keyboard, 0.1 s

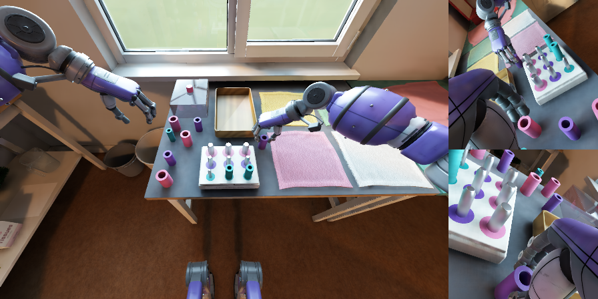R 152 443 359, 0 100 0, -97 0 25, 24, tips 15 27 124, 24 67 125, 6 66 125, -10 40 60. L -249 301 318, 0 100 0, -99 0 -10, 49, tips 15 -15 124, 23 -79 125, 6 -79 125, -10 -40 66. Base. Head 0 55. Camera 494, 0 82 57, 100 0 0

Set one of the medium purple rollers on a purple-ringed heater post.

R> r1 x15
